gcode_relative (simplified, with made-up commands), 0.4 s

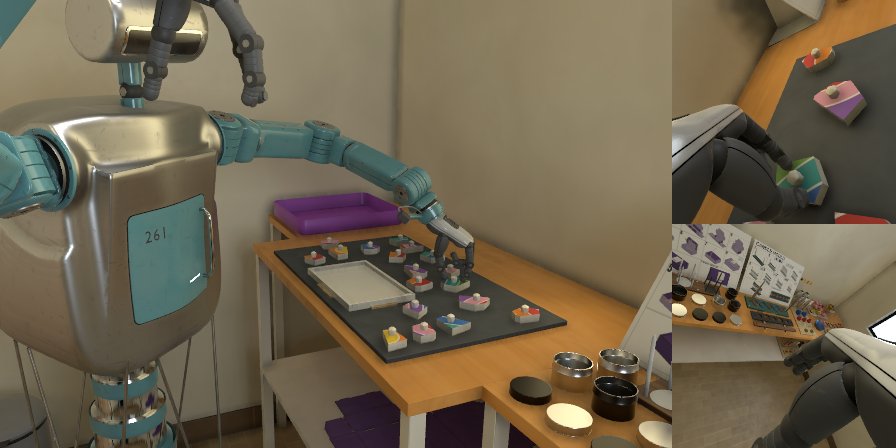R 467 -322 474, 0 0 -100, 100 0 0, 96, tips 15 -12 123, 21 106 124, 4 106 125. L 541 457 41, 0 0 -100, -99 -12 0, 13, tips 15 -27 125, 15 -66 125, 6 -44 74. Base. Camera 810 -779 496, -40 88 -26, 91 41 0

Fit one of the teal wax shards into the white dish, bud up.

T2 G91 G1 X-1.7 Y0.9 Z1.3 A-0.5 B-0.1 C0.0 S3.7
T2 M100 (thumb) 0.0 -7.0 0.0
T2 M100 (index) 0.0 4.9 -0.7
